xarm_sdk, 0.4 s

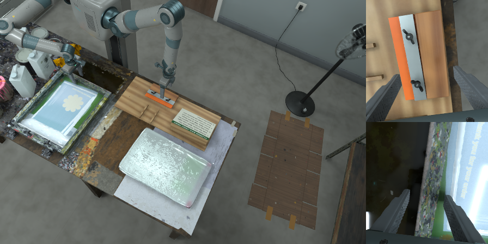R 352 63 29, 1 -1 -100, 99 17 1, 65. L 78 597 88, 2 0 -100, -99 -17 -2, 100. Base. Camera 908 1150 1579, -42 -20 -88, -59 80 11
right.set_servo_cartesian([351.7, 63.3, 29.1, 179.7, 0.4, 99.8])
right.set_gripper_position(431)
left.set_servo_cartesian([77.8, 597.3, 87.9, -178.7, -0.4, -80.4])
left.set_gripper_position(662)
base.move(0.0, 0.0, 0.0)

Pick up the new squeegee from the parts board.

right.set_servo_cartesian([361.7, 60.3, 98.3, 176.4, -1.1, 104.3])
right.set_gripper_position(305)
left.set_servo_cartesian([71.8, 599.4, 87.3, -180.1, 0.0, -79.8])
base.move(0.1, 0.0, 0.0)
